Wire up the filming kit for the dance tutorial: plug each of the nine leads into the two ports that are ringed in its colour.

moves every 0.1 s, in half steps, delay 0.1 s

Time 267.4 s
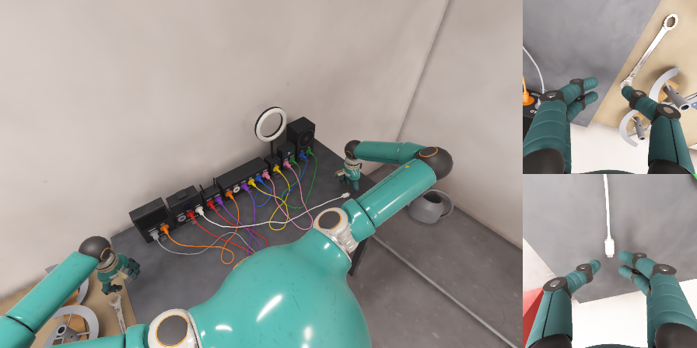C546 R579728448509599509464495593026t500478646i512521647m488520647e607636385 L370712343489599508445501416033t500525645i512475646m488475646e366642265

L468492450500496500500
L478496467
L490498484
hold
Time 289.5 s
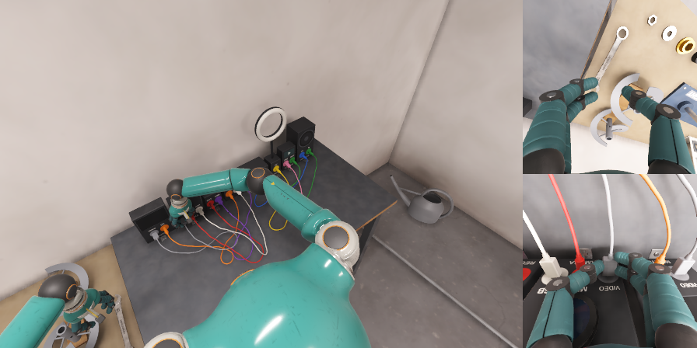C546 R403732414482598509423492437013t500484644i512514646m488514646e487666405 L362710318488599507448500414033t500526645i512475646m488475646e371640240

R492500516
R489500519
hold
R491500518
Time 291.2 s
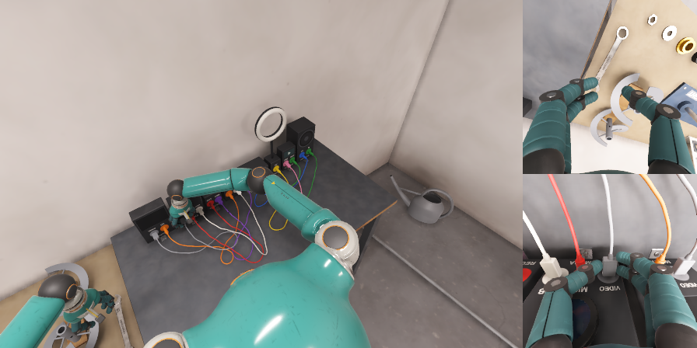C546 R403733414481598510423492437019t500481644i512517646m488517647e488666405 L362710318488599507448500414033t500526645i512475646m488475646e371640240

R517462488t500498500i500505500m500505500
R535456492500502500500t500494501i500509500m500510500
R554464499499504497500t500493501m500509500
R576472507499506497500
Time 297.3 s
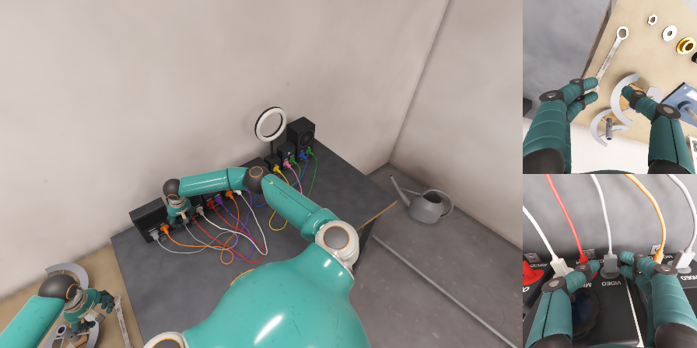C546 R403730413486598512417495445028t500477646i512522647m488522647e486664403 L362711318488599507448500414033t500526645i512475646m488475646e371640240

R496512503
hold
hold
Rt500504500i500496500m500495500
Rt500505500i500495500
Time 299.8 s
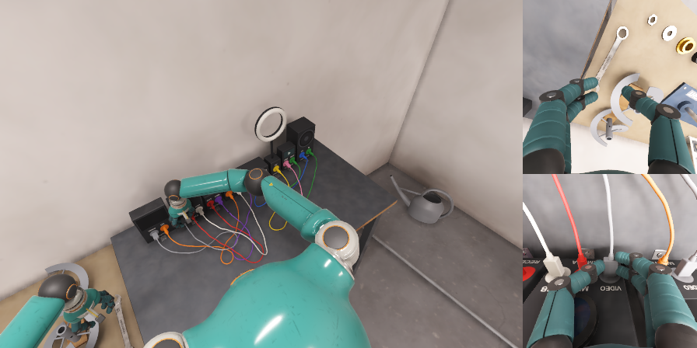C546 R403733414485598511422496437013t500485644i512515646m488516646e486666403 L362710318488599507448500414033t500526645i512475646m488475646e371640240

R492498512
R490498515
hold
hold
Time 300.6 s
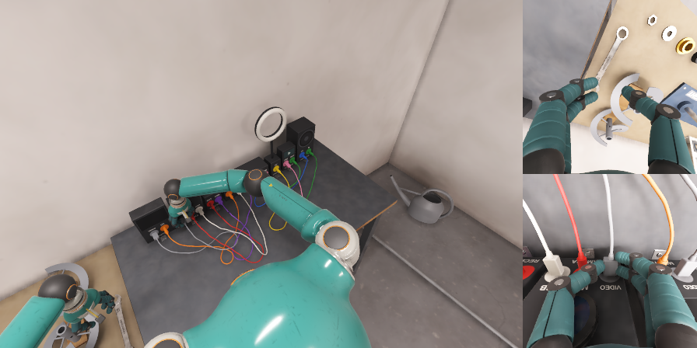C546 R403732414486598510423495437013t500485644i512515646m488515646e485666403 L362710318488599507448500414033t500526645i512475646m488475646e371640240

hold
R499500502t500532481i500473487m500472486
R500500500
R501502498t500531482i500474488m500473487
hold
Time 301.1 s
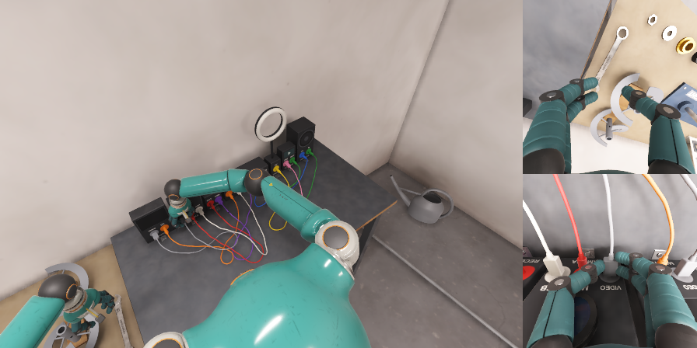C546 R403732414486598511423495437013t500485644i512515646m488516646e485666403 L362711318489599507448500414033t500526645i512475646m488475646e371640240

hold
Rt500530482i500475488m500474487
R501500498
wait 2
Rt500516493i500488495m500486495
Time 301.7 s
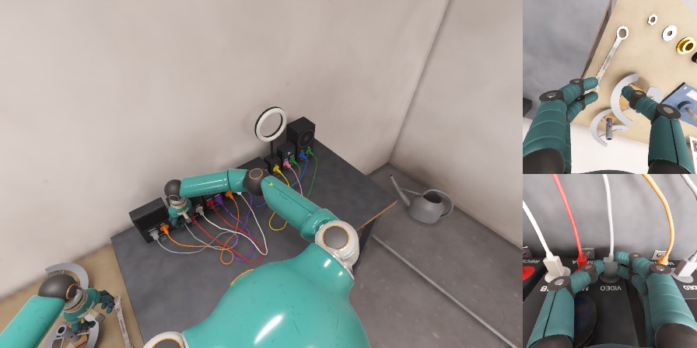C546 R403732414485598511423495437013t500485644i512515646m488516647e486666403 L362711318489599507448500414033t500526645i512475646m488475646e371640240

R500500500t500499500i500500501m500499500
Rt500499500i500502500m500501500
Rt500498500i500503500m500503500
Rt500497500i500503500m500503500
R500500500i500503500m500503500
R502490496i500503500e503486504
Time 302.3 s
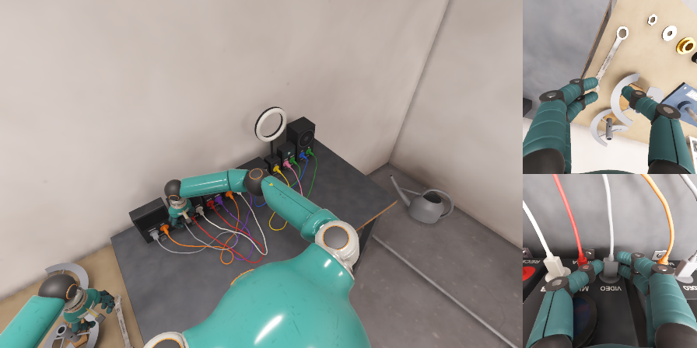C546 R403732414486598511423496437020t500481644i512518646m488519647e486666403 L362711318489599507448500414033t500526645i512475646m488475646e371640240

R505478494500502500500
R509468491500506500500t500498500i500502500m500502499
R509466491499512502500i500502500
R506474492499512502500t500497501m500501500
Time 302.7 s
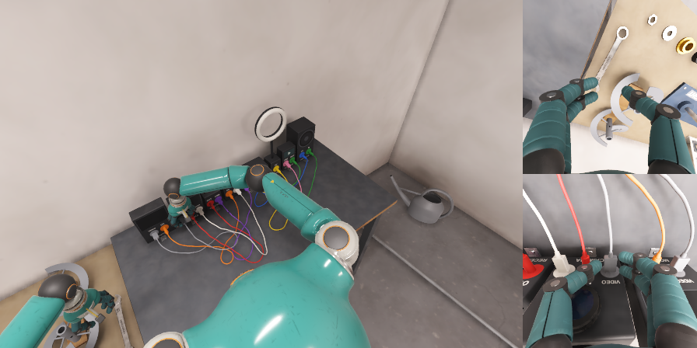C546 R405727412486598512421496439024t500479645i512521646m488521646e487663404 L362710318489599507448500414033t500526645i512475646m488475646e371640240

R505482494500508500500
R502488496500504500500
R501494498
hold
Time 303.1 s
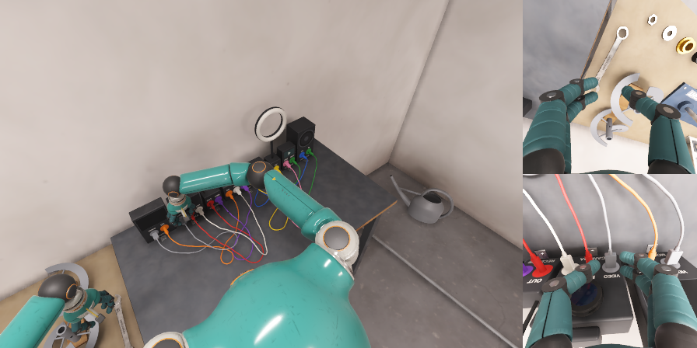C546 R405724411486598512417495444028t500477645i512522646m488522647e488660405 L362710318488599507448500414033t500526645i512475646m488475646e371640240

hold
hold
R513482495
R527462489
R541444488502502501500
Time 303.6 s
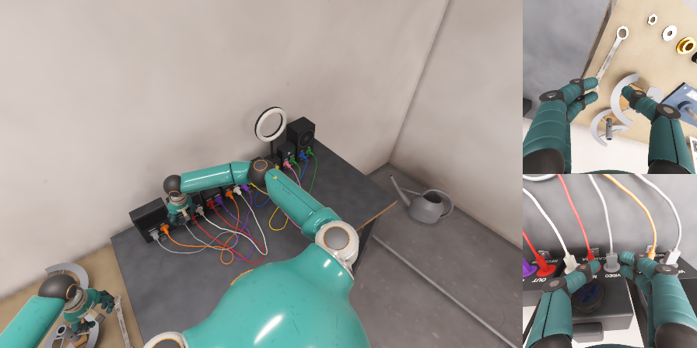C546 R407721410486598512418495444028t500477645i512522646m488522647e489659406 L362711318489599507448500414033t500526645i512475646m488475646e371640240

R552440489504502502500
R563446503504500500500e564456528
R572460521504500500500
R586476543506502501500
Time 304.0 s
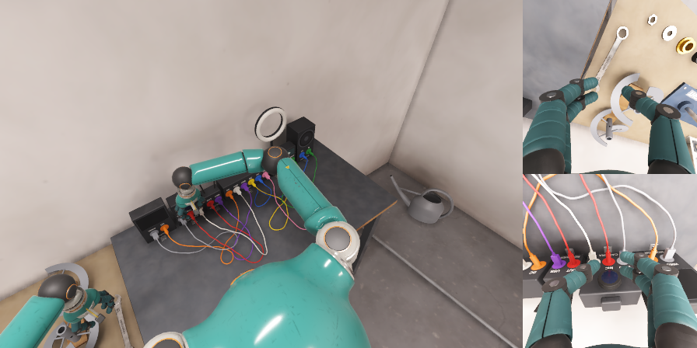C546 R420709410485598516417496444028t500477645i512522646m488522647e500651412 L362710318488599507448500414033t500526645i512475646m488475646e371640240

R598494560506502501500
R605498572508500502500e612492529
R610498576508500502500e619492521
R610496576508500502500e617492511
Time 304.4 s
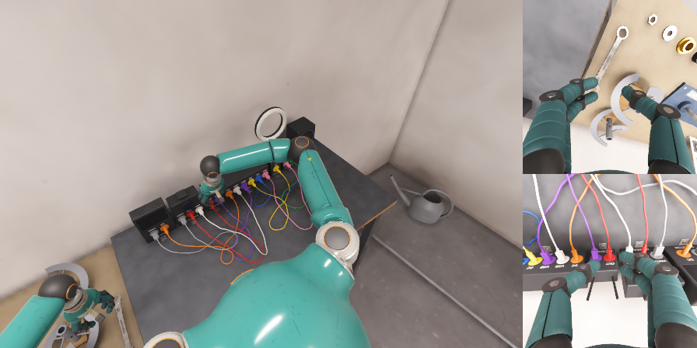C546 R441707424483596522417498444028t500477645i512522646m488522647e522648419 L362711318489599507448500414033t500526645i512475646m488475646e371640240

R613498575508500502500e615494501
R610498576508500502500e614496492
R612498577506500501500e607496484
R612500577e599496478
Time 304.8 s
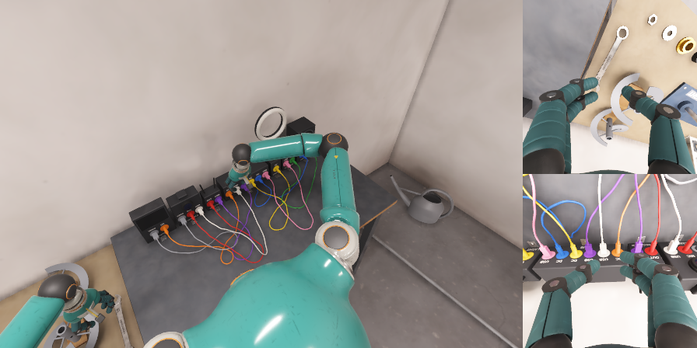C546 R465706441481594528417500444028t500477645i512522646m488522647e547646420 L362710318489599507448500414033t500526645i512475646m488475646e371640240

R612496577
R613496580500502500500
R612498577
R606498575
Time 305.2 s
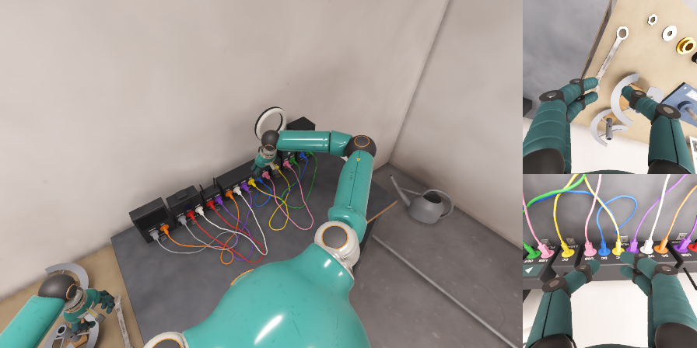C546 R490706458481594528417500445028t500477645i512522646m488522647e568646414 L362710318489599507448500414033t500526645i512475646m488475646e371640240

R602498570
R586498561
R572498549
R548498534
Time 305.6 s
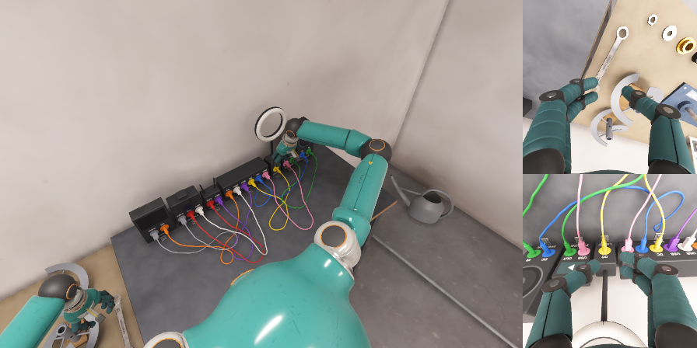C546 R510705472481594528417499445028t500477645i512522646m488522647e578646409 L362710318489599507448500414033t500526645i512475646m488475646e371640240

R530498521e505492494
R515500511
R506500505
hold
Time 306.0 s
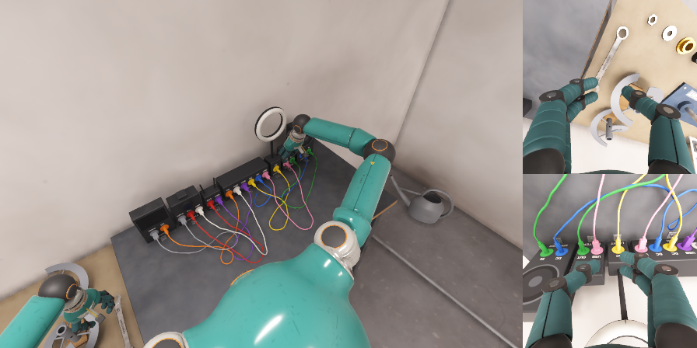C546 R516705476481594528417500445028t500477645i512522646m488522647e580645408 L362711318489599507448500414033t500526645i512475646m488475646e371640240

R500500500
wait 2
R502502481500502500500t500494500i500506500m500506500
R508504460497508496500
R516506433494516495500
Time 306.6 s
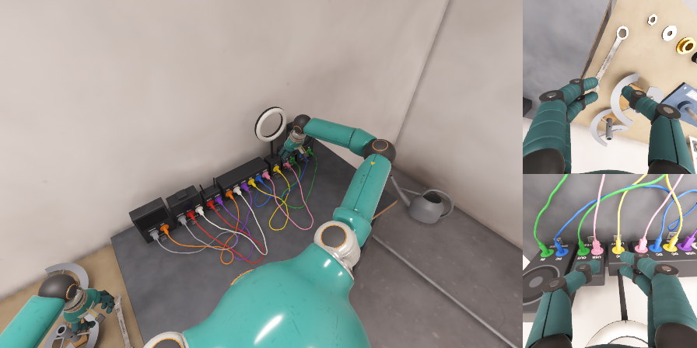C546 R516705475481594528416500445030t500476646i512523646m488523647e581645407 L362711318489599507448500414033t500526645i512475646m488475646e371640240

R518508411491524496500
R520510401486530496500
R523510396483532494500
R524510398485532495500
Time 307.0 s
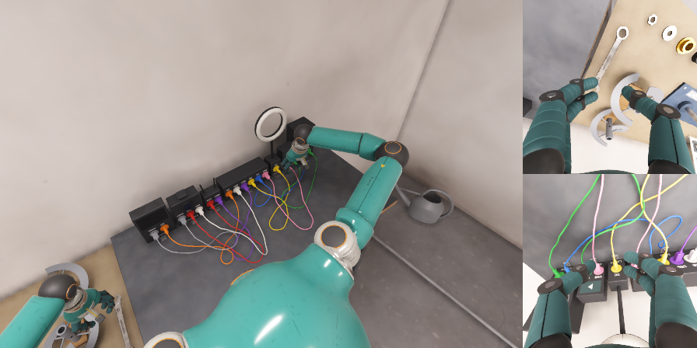C546 R520707457489596525408500460039t500471646i512528646m488528647e588643401 L362710318489599507448500414033t500526645i512475646m488475646e371640240

R522510402485530495500
R518508416487524498500
R515508432491516500500
R511506452494508499500
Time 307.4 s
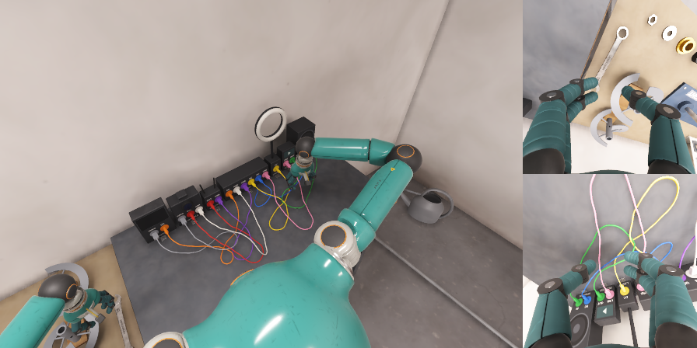C546 R525709436497599517402500481040t500471646i512528646m488528647e594641395 L362711318489599507448500414033t500526645i512475646m488475646e371640240

R506504468496504498500
R503502484
hold
hold
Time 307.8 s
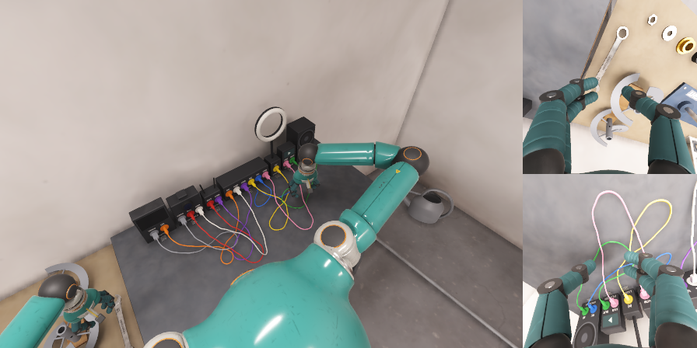C546 R527710428498599515401500485040t500471646i512528646m488528647e596640392 L362711318489599507448500414033t500526645i512475646m488475646e371640240

hold
hold
hold
hold
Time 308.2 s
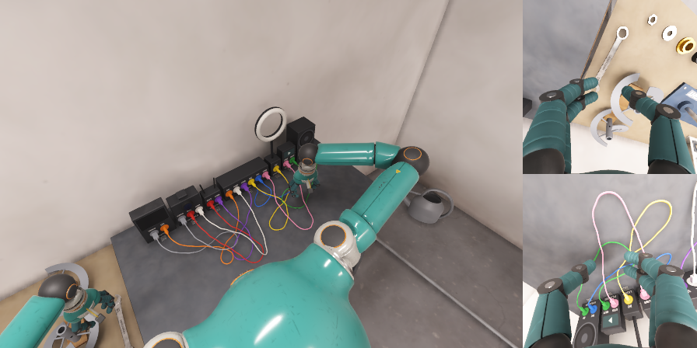C546 R527710428498599514401500485040t500471646i512528646m488528647e596640392 L362710318489599507448500414033t500526645i512475646m488475646e371640240

hold
hold
hold
hold
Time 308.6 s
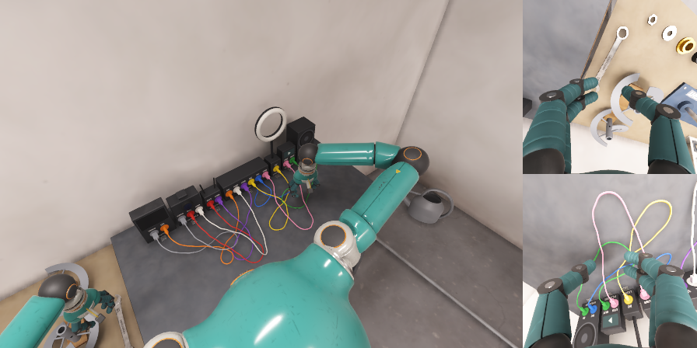C546 R527710428498599514401500485040t500471646i512528646m488528647e596640392 L362710318488599507448500414033t500526645i512475646m488475646e371640240

done
